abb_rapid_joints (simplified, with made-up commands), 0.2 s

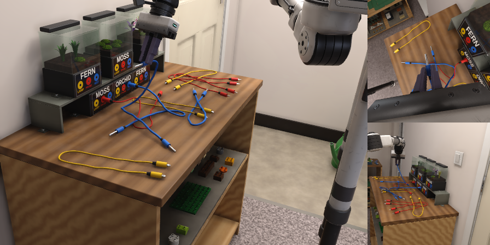R joints 60 106 -82 117 118 -63 -22, 683 111 199, 10 46 -88, 98 -21 0, 11. Torso joints 606. Camera 166 1032 525, 35 -83 -44, -91 -42 5
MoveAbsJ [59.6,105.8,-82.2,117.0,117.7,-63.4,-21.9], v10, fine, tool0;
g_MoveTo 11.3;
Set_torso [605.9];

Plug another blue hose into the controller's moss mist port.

MoveAbsJ [61.9,108.4,-84.5,119.3,110.1,-57.1,-2.8], v150, fine, tool0;
g_MoveTo 0.3;
